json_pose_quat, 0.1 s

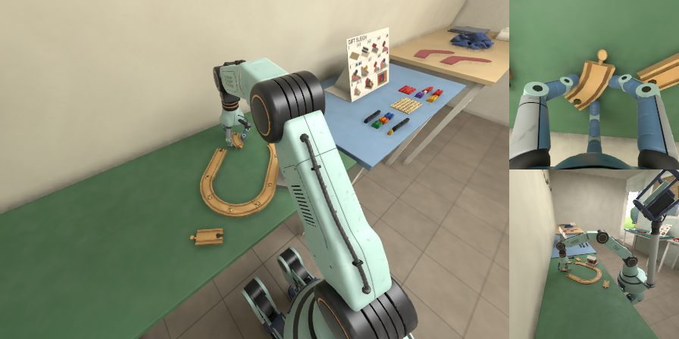R 607 -130 16, 1 -1 -100, 37 93 0, 47, tips 0 -33 146, 26 17 146, -26 16 146. Base. Camera 84 163 504, 52 -40 -76, -61 -79 0
{"arm": {"position": [0.607, -0.130, 0.016], "rotation": [0.004, 0.189, 0.982, -0.002], "gripper": 0.047, "thumb": [0.000, -0.033, 0.146], "index": [0.026, 0.017, 0.146], "middle": [-0.026, 0.016, 0.146]}, "base": [0.000, 0.000, 0.000]}

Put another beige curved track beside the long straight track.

{"arm": {"position": [0.607, -0.130, 0.018], "gripper": 0.032, "thumb": [0.000, -0.028, 0.145], "index": [0.023, 0.013, 0.145], "middle": [-0.025, 0.013, 0.146]}}
